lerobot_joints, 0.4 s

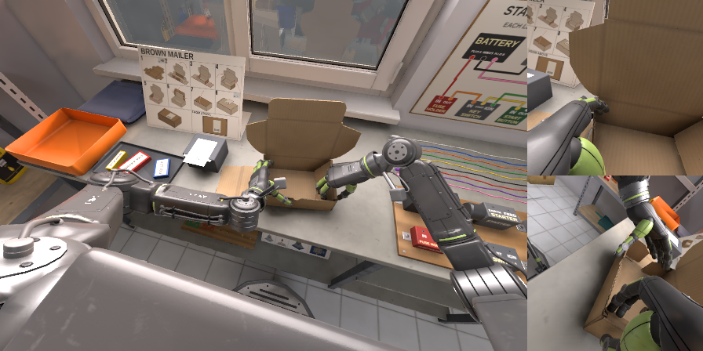R joints 40 28 -40 90 77 -88 -58, 447 -98 56, 0 -1 -100, -14 99 -1, 30, tips 15 27 124, 24 71 125, 6 72 125, -10 40 65, -21 39 59. L joints 43 39 -86 123 -14 -81 141, 447 67 64, 48 -52 -70, -79 -60 -10, 96, tips 15 29 113, 21 -120 115, 6 -124 114, -13 -125 110, -28 -113 96. Torso joints 395. Base. Head 16 54. Camera 92 21 594, 56 16 -81, 28 -96 0
{"right_j1.pos": 40.5, "right_j2.pos": 27.5, "right_j3.pos": -39.7, "right_j4.pos": 90.3, "right_j5.pos": 77.3, "right_j6.pos": -87.7, "right_j7.pos": -58.0, "right_grip.pos": 31, "right_thumb_x.pos": 15.2, "right_thumb_y.pos": 26.6, "right_thumb_z.pos": 124.0, "right_index_x.pos": 23.6, "right_index_y.pos": 70.6, "right_index_z.pos": 125.2, "right_middle_x.pos": 6.2, "right_middle_y.pos": 72.1, "right_middle_z.pos": 125.0, "right_ring_x.pos": -9.7, "right_ring_y.pos": 40.1, "right_ring_z.pos": 65.2, "right_little_x.pos": -21.2, "right_little_y.pos": 39.1, "right_little_z.pos": 59.1, "left_j1.pos": 43.3, "left_j2.pos": 39.1, "left_j3.pos": -86.4, "left_j4.pos": 123.4, "left_j5.pos": -14.2, "left_j6.pos": -80.6, "left_j7.pos": 141.3, "left_grip.pos": 100, "left_thumb_x.pos": 15.0, "left_thumb_y.pos": 28.6, "left_thumb_z.pos": 113.3, "left_index_x.pos": 20.6, "left_index_y.pos": -119.8, "left_index_z.pos": 115.1, "left_middle_x.pos": 5.9, "left_middle_y.pos": -123.5, "left_middle_z.pos": 114.4, "left_ring_x.pos": -13.0, "left_ring_y.pos": -125.2, "left_ring_z.pos": 110.1, "left_little_x.pos": -28.2, "left_little_y.pos": -113.5, "left_little_z.pos": 95.6, "t1.pos": 395.1, "forward.pos": 0.0, "left.pos": 0.0, "turn_left.pos": 0.0, "pan.pos": 16.0, "tilt.pos": 54.3}

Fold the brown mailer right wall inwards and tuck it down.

{"right_j1.pos": 41.3, "right_j2.pos": 27.4, "right_j3.pos": -41.7, "right_j4.pos": 90.3, "right_j5.pos": 74.4, "right_j6.pos": -88.6, "right_j7.pos": -56.7, "right_grip.pos": 25, "right_thumb_x.pos": 15.8, "right_thumb_y.pos": 30.1, "right_thumb_z.pos": 122.7, "right_index_x.pos": 22.9, "right_index_y.pos": 68.5, "right_index_z.pos": 124.6, "right_middle_x.pos": 6.2, "right_middle_y.pos": 69.7, "right_middle_z.pos": 124.4, "right_ring_x.pos": -9.7, "right_ring_y.pos": 41.0, "right_ring_z.pos": 63.4, "right_little_x.pos": -21.4, "right_little_y.pos": 39.1, "right_little_z.pos": 57.4, "left_j1.pos": 43.3, "left_j2.pos": 39.1, "left_j3.pos": -86.3, "left_j4.pos": 123.3, "left_j5.pos": -13.9, "left_j6.pos": -80.4, "left_j7.pos": 141.5, "left_grip.pos": 100, "left_thumb_x.pos": 14.6, "left_thumb_y.pos": 28.5, "left_thumb_z.pos": 113.3, "left_index_x.pos": 20.7, "left_index_y.pos": -119.6, "left_index_z.pos": 115.2, "left_middle_x.pos": 4.5, "left_middle_y.pos": -122.3, "left_middle_z.pos": 114.4, "left_ring_x.pos": -12.9, "left_ring_y.pos": -122.7, "left_ring_z.pos": 111.5, "left_little_x.pos": -28.2, "left_little_y.pos": -113.5, "left_little_z.pos": 95.8, "t1.pos": 395.0, "forward.pos": 0.0, "left.pos": 0.0, "turn_left.pos": 0.0, "pan.pos": 16.0, "tilt.pos": 54.3}
